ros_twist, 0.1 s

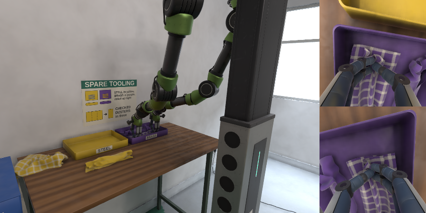R 603 -104 869, 12 0 -99, -99 8 -12, 0, tips 0 -6 144, 12 4 146, -12 4 146. L 598 69 867, 11 6 -99, 99 6 11, 0, tips 0 6 145, 12 -4 146, -12 -4 146. Base. Camera -430 777 1344, 73 -66 -21, -66 -75 4

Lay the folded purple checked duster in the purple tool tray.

right_twist: {linear: {x: -0.016, y: -0.001, z: 0.004}, angular: {x: -0.01, y: 0.20, z: 0.00}}
right_gripper: {position: 0.000}
right_thumb: {thumb_x: 0.000, thumb_y: 0.000, thumb_z: 0.000}
right_index: {index_x: 0.000, index_y: 0.000, index_z: 0.000}
right_middle: {middle_x: 0.000, middle_y: 0.000, middle_z: 0.000}
left_twist: {linear: {x: -0.014, y: -0.001, z: -0.002}, angular: {x: -0.01, y: 0.20, z: 0.00}}
left_gripper: {position: 0.000}
left_thumb: {thumb_x: 0.000, thumb_y: 0.000, thumb_z: 0.000}
left_index: {index_x: 0.000, index_y: 0.000, index_z: 0.000}
left_middle: {middle_x: 0.000, middle_y: 0.000, middle_z: 0.000}
cmd_vel: {linear: {x: 0.000, y: 0.000}, angular: {z: 0.00}}
